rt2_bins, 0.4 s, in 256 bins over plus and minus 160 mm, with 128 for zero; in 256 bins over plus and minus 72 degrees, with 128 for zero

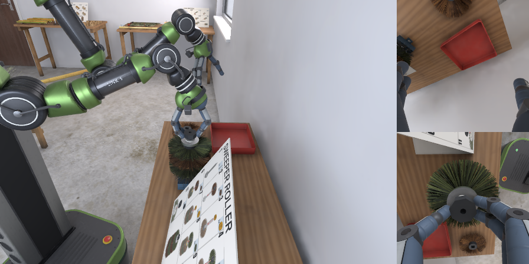R 592 169 211, -1 -1 -100, -94 -33 1, 31, tips 0 -25 145, 12 24 147, -12 22 146. L 557 487 274, 35 -13 -93, 34 94 0, 126, tips 0 85 140, 12 -84 141, -12 -84 141. Base. Camera 802 -397 601, -26 80 -54, 94 33 3

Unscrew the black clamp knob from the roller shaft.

0 128 128 128 128 128 80 177 128 121 129 128 135 129 128 134 129 128 128 128 128 128 128 0 128 128 128 128 128 128 128 128 128 128 128 128
